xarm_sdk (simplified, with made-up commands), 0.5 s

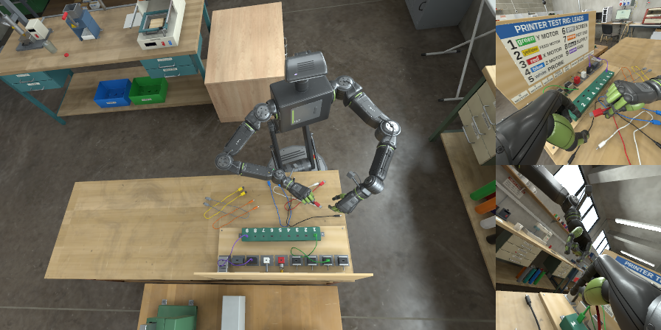R 511 -101 155, 62 42 -66, 55 38 75, 0, tips 9 49 121, 19 37 120, 6 46 63, -10 43 56, -22 42 51. L 558 -30 208, -40 -34 -85, -65 76 0, 15, tips 15 -25 125, 15 -68 126, 7 -43 75, -10 -41 66, -21 -39 59. Base. Camera 886 -349 1492, -46 -1 -89, 26 96 -15
right.set_servo_cartesian([511.1, -100.5, 155.3, 131.7, 0.2, 124.7])
right.set_gripper_position(0)
right.move_thumb(8.5, 49.2, 121.1)
right.move_index(19.3, 36.6, 119.7)
right.move_middle(6.1, 45.8, 62.6)
right.move_ring(-10.1, 42.9, 56.1)
right.move_little(-21.9, 42.0, 50.8)
left.set_servo_cartesian([558.2, -29.6, 208.0, 179.7, -31.3, -139.0])
left.set_gripper_position(137)
left.move_thumb(15.4, -25.2, 124.6)
left.move_index(15.3, -68.2, 125.6)
left.move_middle(6.6, -43.1, 74.5)
left.move_ring(-10.1, -40.8, 65.7)
left.move_little(-21.1, -39.5, 59.4)
base.move(0.0, 0.0, 0.0)

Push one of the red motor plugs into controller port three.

right.set_servo_cartesian([511.1, -101.5, 155.2, 131.7, 0.3, 124.7])
right.move_thumb(17.1, 64.8, 114.6)
right.move_index(21.8, 26.5, 113.6)
right.move_middle(6.1, 45.4, 62.9)
right.move_ring(-10.6, 42.3, 55.7)
right.move_little(-21.2, 41.2, 51.7)
left.set_servo_cartesian([547.5, -73.0, 205.3, 176.6, -22.2, -143.8])
left.set_gripper_position(138)
left.move_thumb(15.6, -25.1, 124.6)
left.move_index(15.2, -68.5, 125.6)
left.move_middle(6.6, -43.1, 74.6)
left.move_ring(-10.1, -40.8, 65.3)
left.move_little(-20.8, -39.5, 59.4)
base.move(-0.1, 0.1, 0.0)
